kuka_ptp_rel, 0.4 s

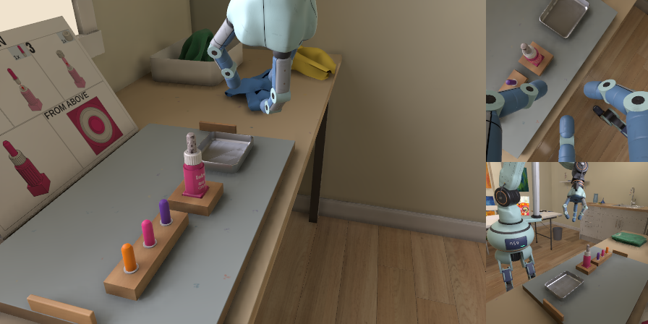R joints -41 17 105 -40 57 -135, 428 219 250, 33 -33 -88, -90 -38 -20, 45, tips 0 -33 146, 26 15 146, -26 15 146. Torso joints 280. Base. Camera 185 643 417, 47 -73 -50, -85 -53 -2

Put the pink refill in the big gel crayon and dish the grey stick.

PTP_REL {A1 5.74, A2 5.63, A3 -9.76, A4 10.85, A5 2.16, A6 1.00}
SET_thumb({thumb_x 0.0, thumb_y 0.5, thumb_z 2.0})
SET_index({index_x 10.1, index_y 5.7, index_z 4.0})
SET_middle({middle_x -10.2, middle_y 5.6, middle_z 4.0})
